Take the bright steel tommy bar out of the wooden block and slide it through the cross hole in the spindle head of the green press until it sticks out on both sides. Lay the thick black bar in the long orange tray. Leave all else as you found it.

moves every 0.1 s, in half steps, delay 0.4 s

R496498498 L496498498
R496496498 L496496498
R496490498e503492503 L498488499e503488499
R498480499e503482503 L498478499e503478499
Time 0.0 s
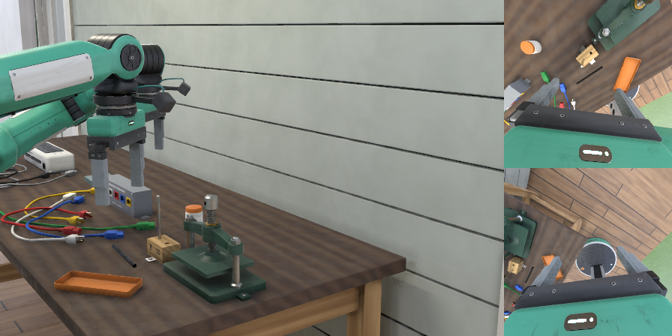C512 R446563499500600500473500404110e385522430 L437569619500600501473501404110e376548682

R496470498e504474502 L496470498e503468499
R496462498e504466502 L496462498e501462498
R496454498e503458503 L496454498e501454498
R496446498e502454505 L496446498e503448497
R496442498e502454505 L496442498e503446497
R498446499e502454505 L498444499e503448497
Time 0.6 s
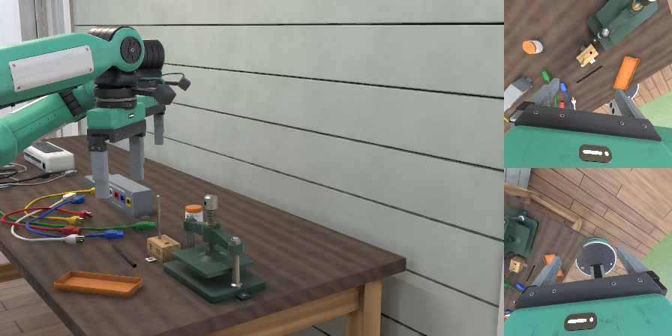C512 R446559499500600500474500404110e385519430 L437566619500600501473501404110e376545682

R498452499e503458503 L498452499e503452499
R497456497e504458502 L496456498e503454499
R497452497e501456503 L497452497e503452499
R496454498e503458503 L497452497e503452499
R496454498e503458503 L496454498e501452498
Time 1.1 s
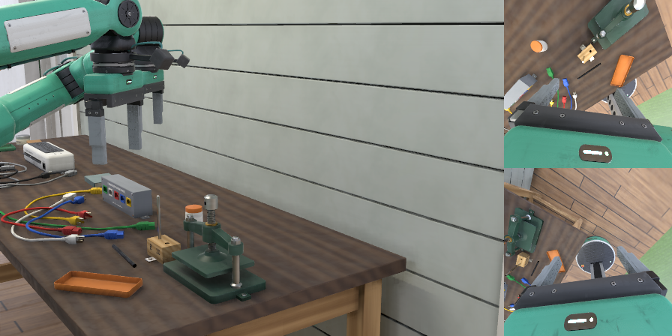C512 R446546499500600500474500404110e385506430 L437552619500600500473500404110e377532682

R496454498e503458503 L496454498e501454498
R496456498e503460503 L498454499e503456499
R496458498e504462502 L498458499e503456499
R498458499e503460503 L496456498e501454498
R498458499e503460503 L496456498e501456498
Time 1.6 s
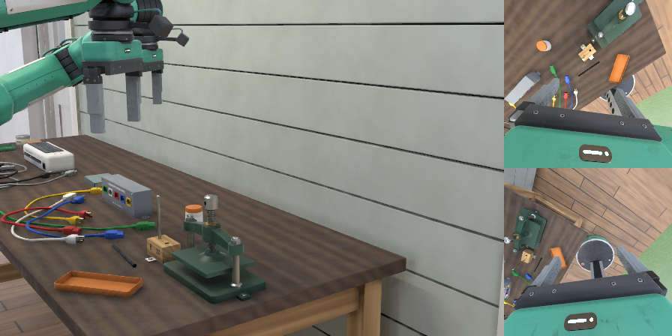C512 R446534499500600500474500404110e384494430 L437540619500600501473500404110e377520682

R496456498e503460503 L496456498e503456499
R496454498e504460502 L496456498e503456499
R496452498e503458503 L496452498e503452499
R497456497e503458503 L496454498e501452498
R497456497e501458503 L496454498e503454499
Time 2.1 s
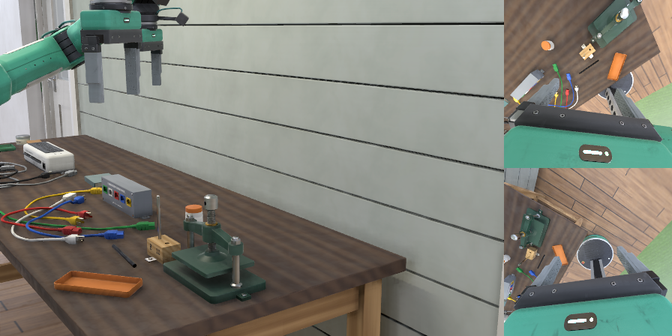C512 R446523499500600500473500404110e384483431 L437529619500600501473500404110e377509682

R496456498e503460503 L496454498e503456499
R496456498e503460503 L496456498e503454499
R496456498e503460503 L496456498e503454499
R496456498e503460503 L496456498e503454499
R496462498e504462502 L496462498e503458499
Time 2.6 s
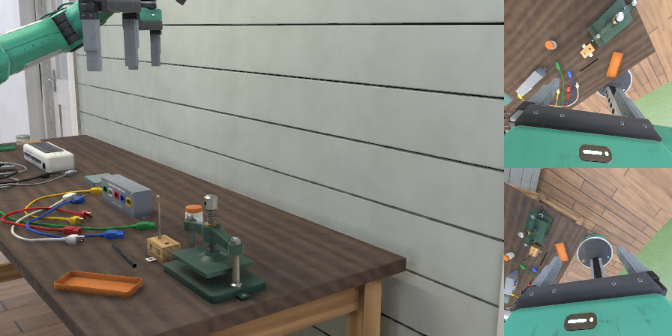C512 R446511499500600500473500404110e384472430 L437518619500600501472500404110e377497682

R496472498e504468500 L496470498e502464501
R496480498e504480502 L497480497e503474499
Re503492503 L497488497
hold
hold
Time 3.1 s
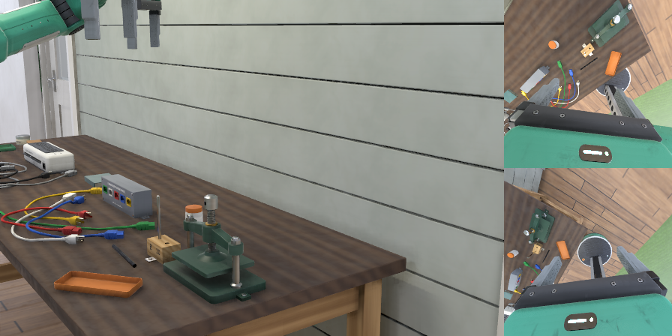C512 R446501499500600500474500404110e385460430 L437508619500600501473501404110e377486682

hold
L497512501499506497460
L497532503499512497460e501536507
L498560506497520497460e496562514
L499582508493528495479e487574516
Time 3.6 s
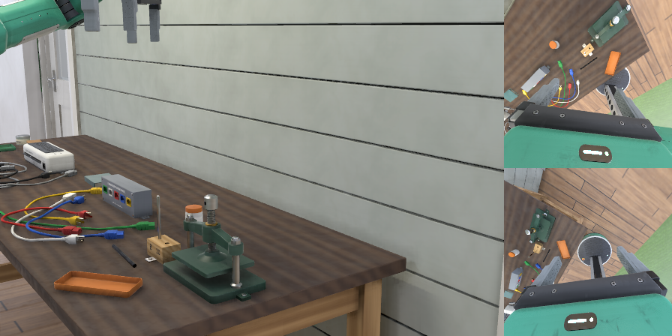C512 R446498499500600500473500404110e385457430 L437504619500600501473501404110e376483682

L497598512492534492500
L497604512492536492500
L498608510494538493500
L498610510494538493500
L498610510492538492500e456540511
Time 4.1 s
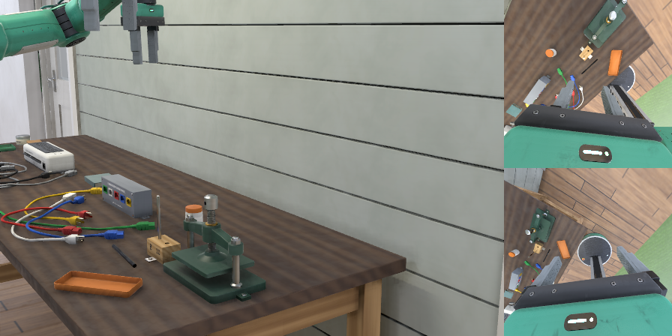C512 R446498499500600500473500404110e385457430 L438519621503600497456498410055e375495684

L497608512493538491500e457528508
L497608512493538491500e462514508
L497608512492538492500
L497608512492538492500
L497606512492536492500e489484504
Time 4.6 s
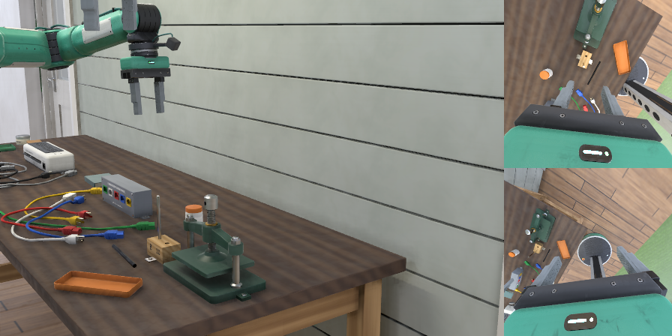C512 R446498499500600500473500404110e385457430 L438549624506599488428496431055e364511688

L497600512494534493500e501478503
L495590511494532493500e513478499
L499566508496524494500
L498542506498516495500
L497518501
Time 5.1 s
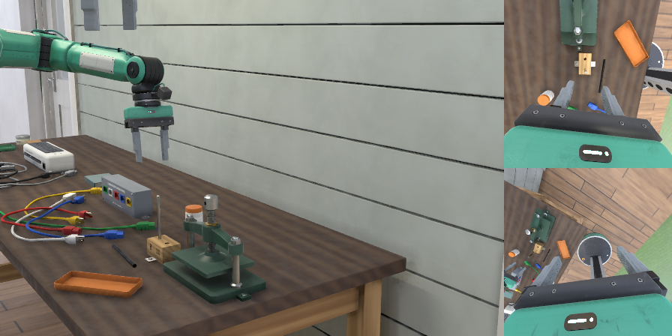C512 R446498499500600500474500404110e385457430 L438579628507598479409498459055e356513690

L496504498
L496498498500500500500
hold
hold
hold
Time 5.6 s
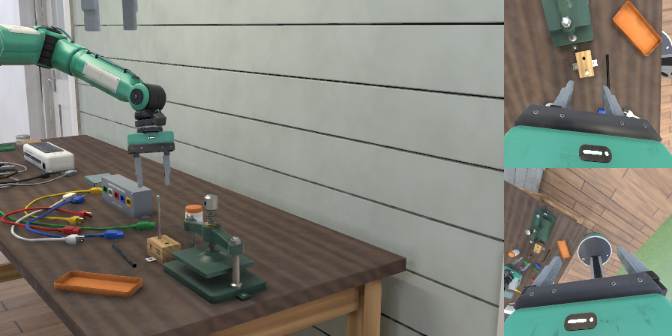C512 R446498499500600500474500404110e385457430 L439592629507597475403500475055e358510689

hold
L497496497
L495494496
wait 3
L500508496500500500473
L501520492
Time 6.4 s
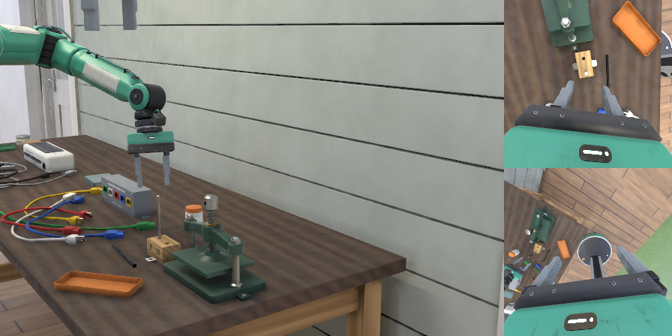C512 R446498499500600500473500404110e385457430 L438592629507597475403500475055e358509689

L503532488
L506538485
L506540485
L505540485
L505540485
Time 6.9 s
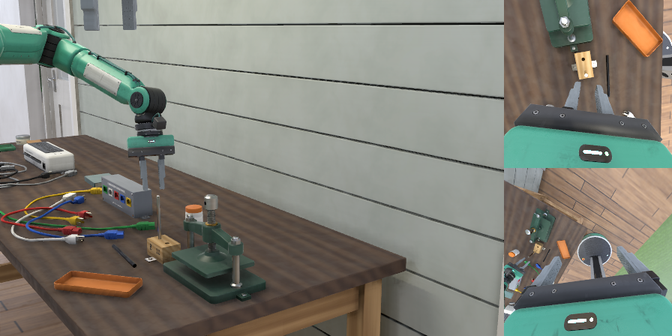C512 R446498499500600500474500404110e385457430 L439595628506597475403500475028e360509689

L505540485
L503534488
L502524490e529504489
L501512494e517504492
Le509502495
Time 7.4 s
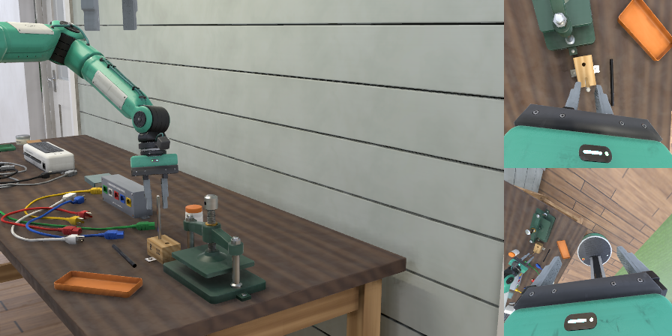C512 R446498499500600500474500404110e385457430 L441607624506597475403500475028e370507687

hold
L496498498500502500472
hold
hold
hold
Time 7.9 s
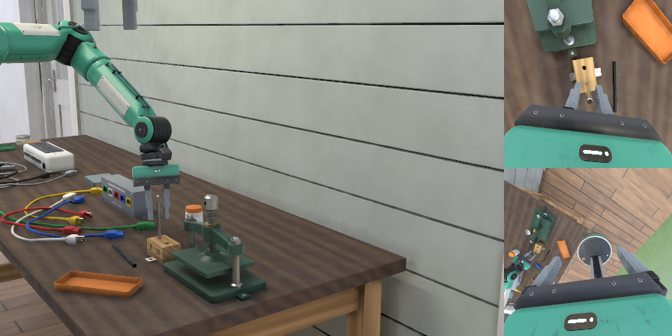C512 R446498499500600500473500404110e385457430 L442612622506597475403500475028e376507685

hold
hold
L498482499
L498464499
L497442497501498498500
L497430492
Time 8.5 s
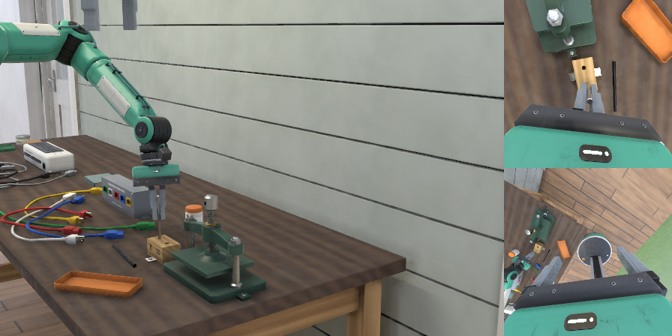C512 R446498499500600500473500404110e385457430 L442612622506597475403500476007e376507685

L493432480500500489500
L492446464500502480500
L489470450500502470500
L489486439499500462500
L485494433498500460500
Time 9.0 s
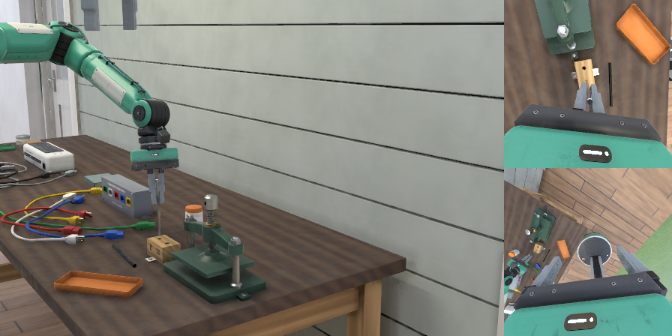C512 R446498499500600500474500404110e385457430 L442599622508597475403501475007e370507687

L484494430498502460500
L484496432500502461500
L487494434501500461500
L491494435502498460500
L496494437505498459500e579516469
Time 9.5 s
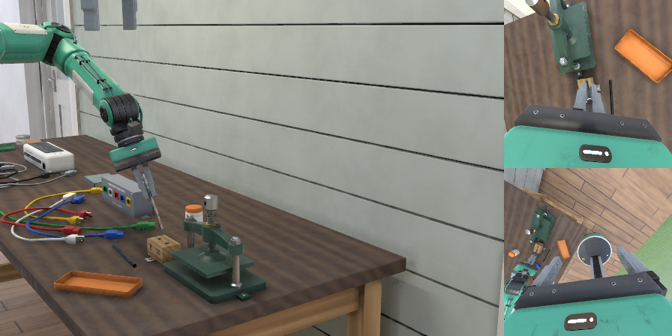C512 R446498499500600500473500404110e385457430 L439594607536590475408530475007e364508688

L501492442507496459500e585532460
L504490445508492460500e593544451
L509490449511488464500e599552438
L514490454513488464500e596556428
L517492460517486466500
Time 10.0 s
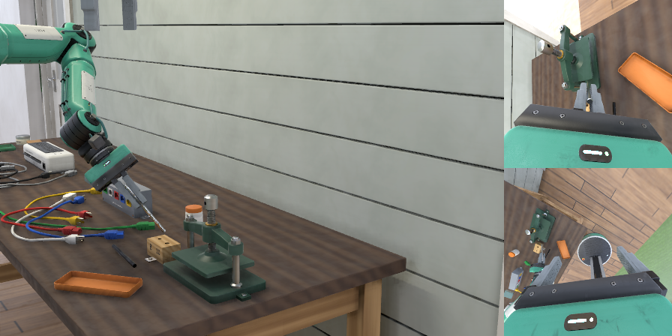C512 R446498499500600500473500404110e385458430 L437594591566572477425561476007e378509684

L521494466519482467500
L524492469518480469500
L525492472520480469500
L526490474522478470500
L526490476521478472500
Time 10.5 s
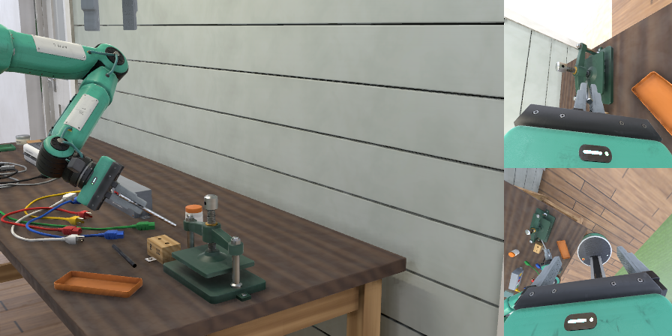C512 R446498499500600500474500404110e385457430 L441592579587549493451584478007e402522668

L524490475520478474500e527554427
L523492471518480473500e493582451
L521492472518482473500e451614477
L518492479517484475500e436614486
L517494492514488482500e454574491
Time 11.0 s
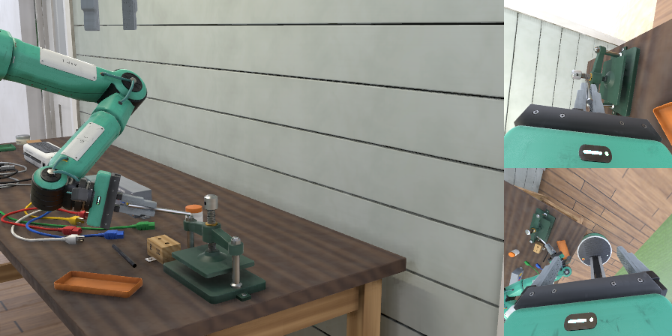C512 R446498499500600500474500404110e385457430 L448590572596523517479597487007e417537646

L517494501509494489500e476534494
L514494504e488512502
L507498503501500498500e489508504
Le488510503
L499498502
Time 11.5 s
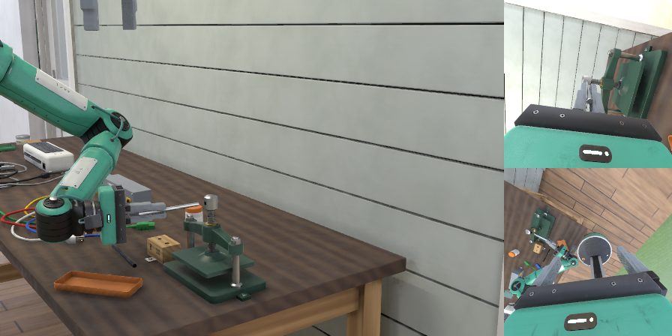C512 R446498499500600500473500404110e385457430 L454589567594501534499600499007e408561638

hold
hold
hold
L496502500e488512502
L494506504e481516505
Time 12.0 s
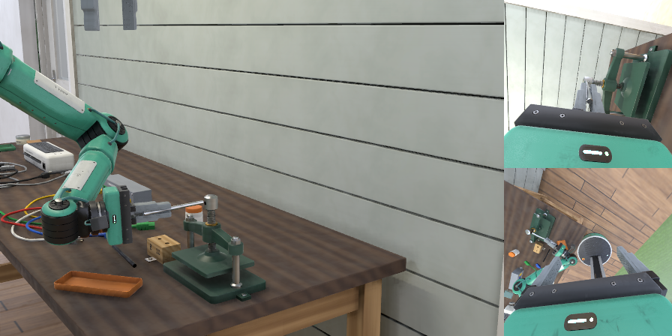C512 R446498499500600500474500404110e385457430 L456589568594500534500600500007e405563639

L496506505e482514505
L501500503e488510503
L504498502e488510503
L504498502e488508503
L503498503e488508503
L503496503e489508504
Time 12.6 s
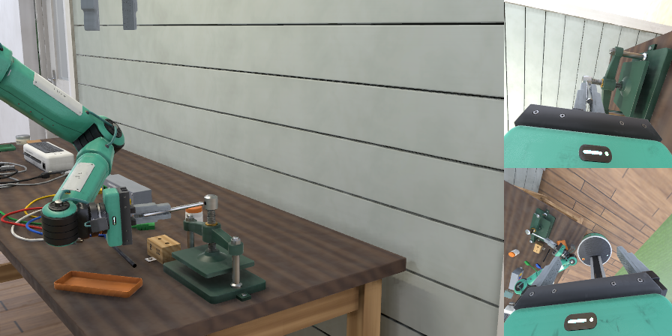C512 R446498499500600500474500404110e385457430 L456590569594500534500600500007e402565640

hold
hold
hold
hold
L505498504e495502502
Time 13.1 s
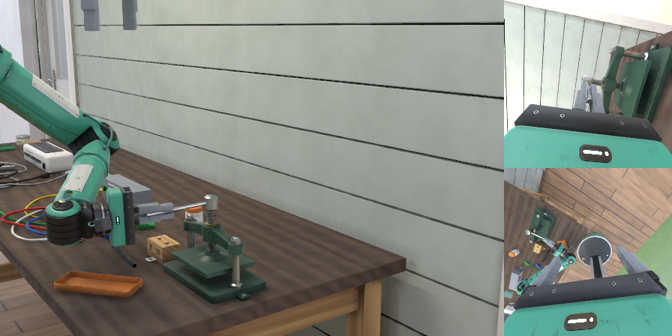C512 R446498499500600500474500404110e385457430 L457590570594500534500600500007e399568642

L511498509e489504506
L520498515e486504512
L527498518e493498512
L530496522
L532496522
L532496522
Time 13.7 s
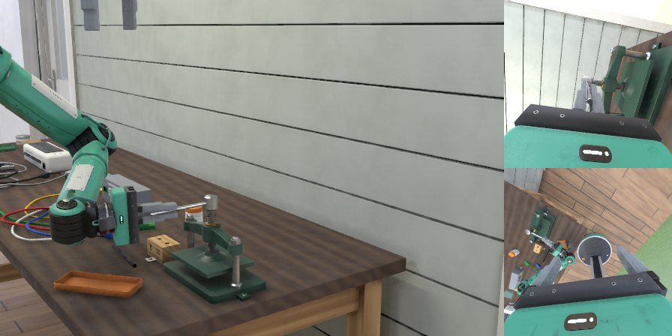C512 R446498499500600500474500404110e385457430 L459590571594500534500600500007e397568643

L530498522
L523498517
L517498512
L507498505
hold
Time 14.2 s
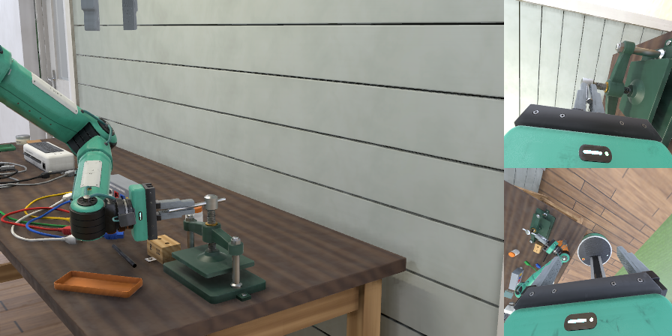C512 R446498499500600500473500404110e385457430 L468590577594500534500600500007e396566646

hold
L498498499500500500520
hold
hold
hold
L494496499
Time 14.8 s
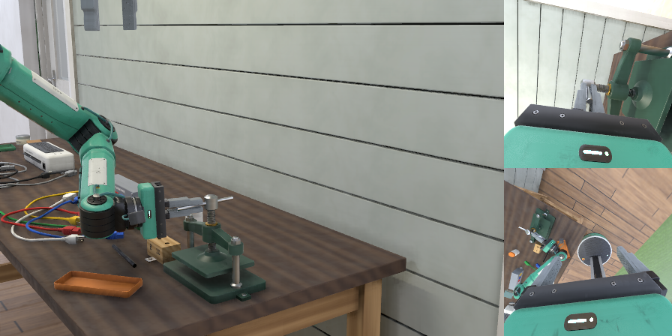C512 R446498499500600500474500404110e385457430 L471590580594500534500600500007e397564648

L484496506
L472498514500500500522
L457498525499500502500
L445498533498500506500
L446498535494498515500e479476539
L454496535490496524500e485470539
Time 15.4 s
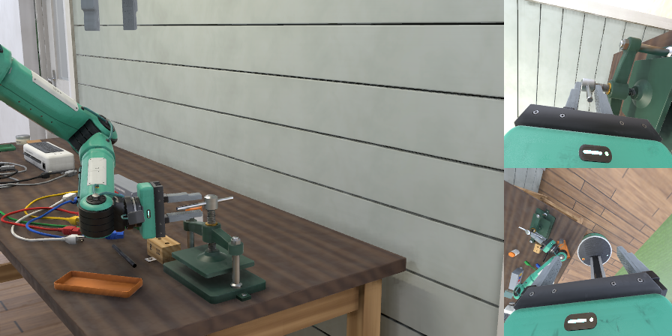C512 R446498499500600500474500404110e385457430 L470590580594500534500600500027e396564649

L462496532487496531500e486466538
L466496529486496533500
L468496530485496535500
L466498529483496534500
L466500529483496534500
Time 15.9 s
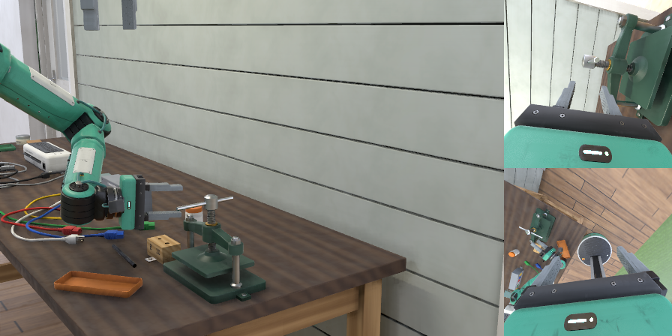C512 R446498499500600500474500404110e385457430 L458590589593511535490599495049e391559658

L464502528485496535500
L464506528485496535500
L464512528485496535500
L464520528485496535500
L462524527485496535500
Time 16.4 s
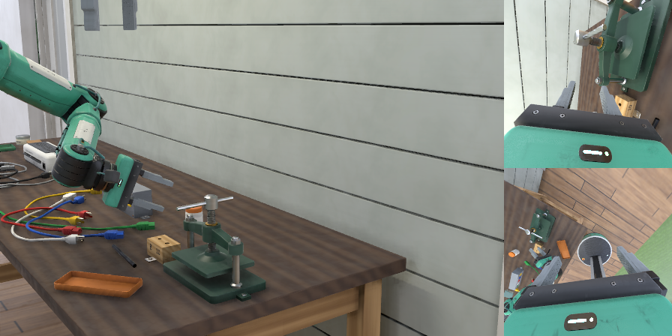C512 R446498499500600500474500404110e385457430 L450591597583544533460590480049e386548668

L462528527483496534500
L462534527483496534500
L462540527485496535500
L460544526484496537500
L460548526482496536500
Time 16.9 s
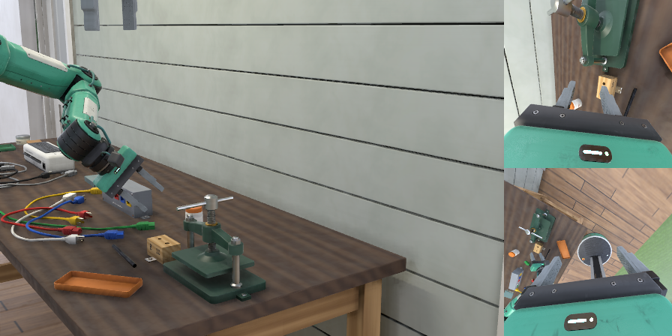C512 R446498499500600500473500404110e385457430 L441595604563572527435569468049e381535677

L460550526483496534500
L459552528485496535500
L460552526485498535500
L463548525486498533500
L467542521487498529500
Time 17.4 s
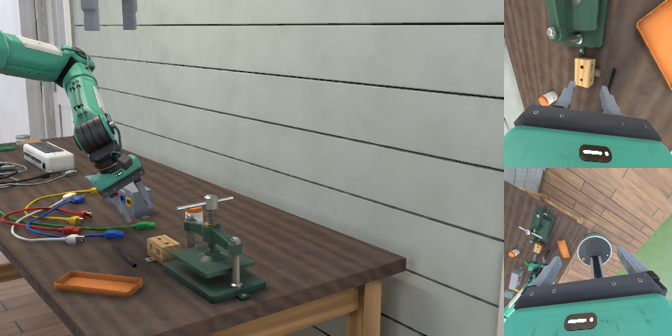C512 R446498499500600500474500404110e385457430 L432605611539591517420542458049e376522683

L474530515490498522500
L483518510494498513500
L491508505498498506500
hold
hold
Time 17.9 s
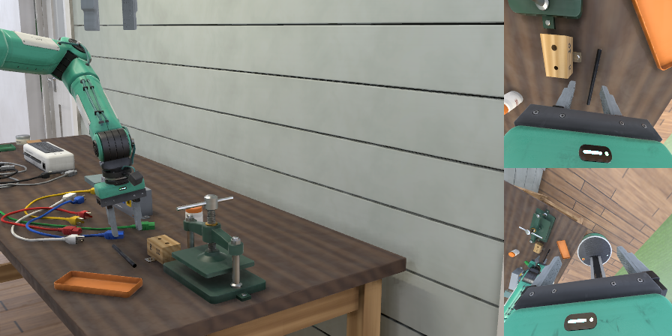C512 R446498499500600500473500404110e385457430 L422620618506600503413507452049e374518684

hold
L496510498500500500484
L495526496
L494540493
L496544494
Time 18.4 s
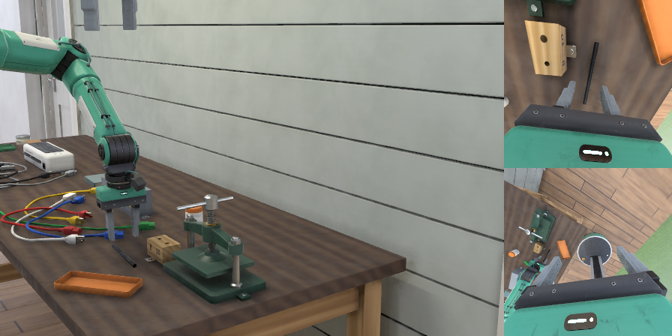C512 R446498499500600500474500404110e385457430 L420623619500600500413500450049e374518684

L497540497
L496530498500500500500
L496514498
hold
L498498499
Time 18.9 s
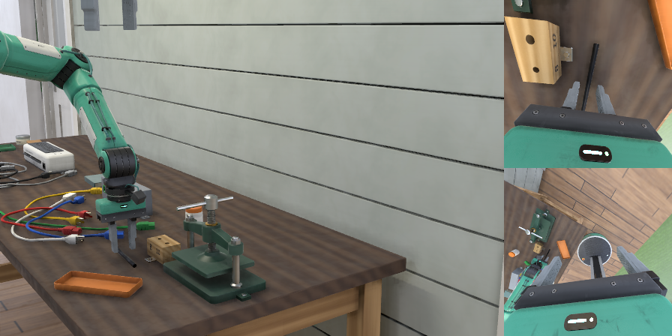C512 R446498499500600500473500404110e385457430 L419632618500600500413500450033e375524683

L498498499500500500467
hold
hold
hold
hold
hold
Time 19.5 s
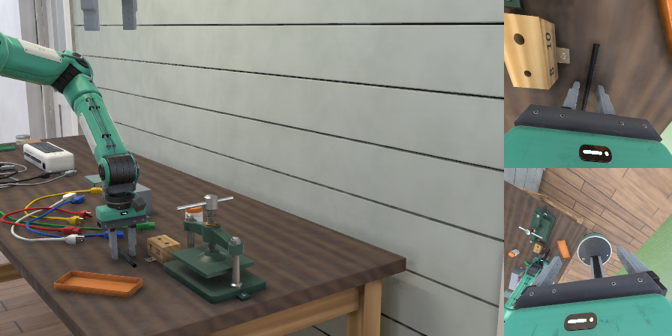C512 R446498499500600500474500404110e385457430 L419635618500600500413500450033e375527682

L498482499
L499464497
L498444490500496500500
L495436476500488500500
L492454453498476499500
L491484431498468499500
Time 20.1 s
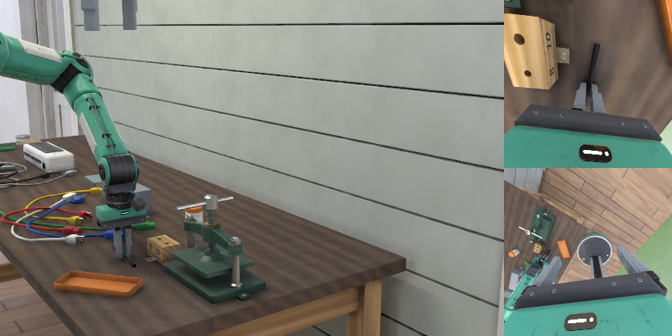C512 R446498499500600500473500404110e385457430 L419634618500600500413500450009e375526682

L489502419500464500500
L492504418501462498500e530572465
L490504417501460498500e529572463
L490504417500462500500e529572458
L489506419498462499500
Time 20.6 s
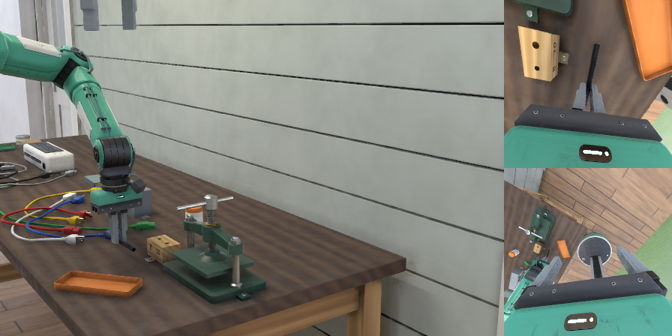C512 R446498499500600500473500404110e385457430 L418623610500600499422499438009e376526682

L491506420499462497500
L489504424500464500500
L492502433500468500500
L493502451498476499500
L495502467498484499500
